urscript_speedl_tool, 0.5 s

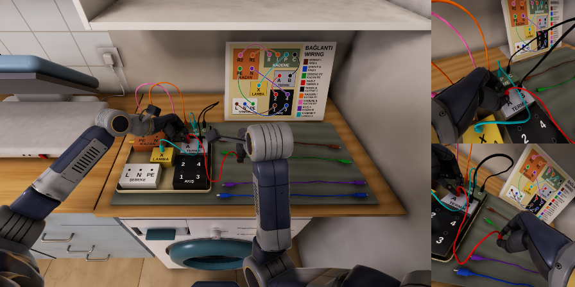R 72 454 356, -9 99 5, 11 -4 99, 0, tips 15 36 125, 16 58 127, 6 45 63, -10 43 56, -22 42 51. L -101 483 456, 60 80 -9, -17 2 -98, 0, tips 16 -37 123, 16 -57 125, 6 -45 63, -10 -43 56, -22 -42 51. Base. Head 0 48. Camera 1455, 0 75 67, 100 0 0

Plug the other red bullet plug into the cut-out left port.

speedl(in_tool([0.046, 0.010, -0.056, 0.01, 0.72, 0.09]), a=5) # right
rq_move(255) # right
set_thumb([0.000, 0.000, 0.000]) # right
set_index([0.000, 0.000, 0.000]) # right
set_middle([0.000, 0.000, 0.000]) # right
set_ring([0.000, 0.000, 0.000]) # right
set_little([0.000, 0.000, 0.000]) # right
speedl(in_tool([0.000, 0.000, 0.000, 0.00, 0.00, 0.00]), a=5) # left
rq_move(255) # left
set_thumb([0.000, 0.000, 0.000]) # left
set_index([0.000, 0.000, 0.000]) # left
set_middle([0.000, 0.000, 0.000]) # left
set_ring([0.000, 0.000, 0.000]) # left
set_little([0.000, 0.000, 0.000]) # left
set_base([0.000, 0.000, 0.000])
set_head([0.00, 0.00])
